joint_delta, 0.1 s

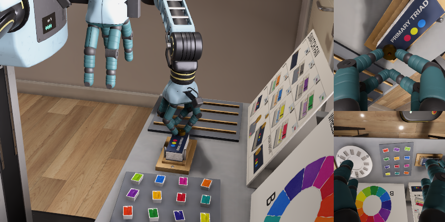R joints 140 79 -110 115 -69 112 129, 366 -348 320, 0 0 -100, 0 100 0, 112, tips 19 -66 131, 19 66 131, -19 66 131, -19 -66 131. L joints 92 -4 -109 68 -79 78 -74, 457 -60 59, -5 8 -100, -81 -59 0, 16, tips 19 16 129, 19 -16 130, -19 -5 126, -19 5 126. Torso joints 637. Base. Camera 579 -1092 611, -13 89 -44, 99 16 3

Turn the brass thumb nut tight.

Ri500500500 L500501500501500500493485t499473486i503544464m500530476r500470476 B500500500
